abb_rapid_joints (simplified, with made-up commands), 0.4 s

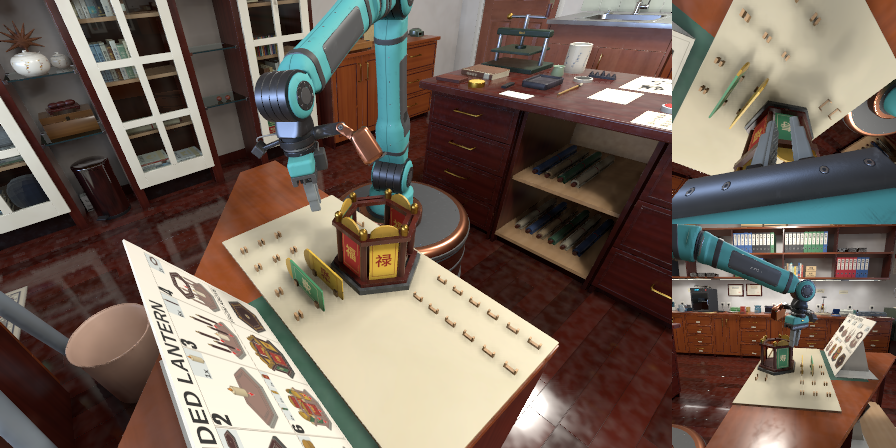R joints -14 4 104 8 76 -121, 649 177 166, -10 11 -99, -74 -67 0, 18. Base. Camera 1069 625 546, -59 -55 -58, -65 76 -5
MoveAbsJ [-14.0,4.4,103.9,7.7,75.8,-120.5], v10, fine, tool0;
g_MoveTo 18.0;
Set_base [0.0,0.0,0.0];

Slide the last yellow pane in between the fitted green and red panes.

MoveAbsJ [-8.6,6.6,104.3,21.3,76.5,-113.0], v150, fine, tool0;
Set_base [0.1,-0.2,0.0];
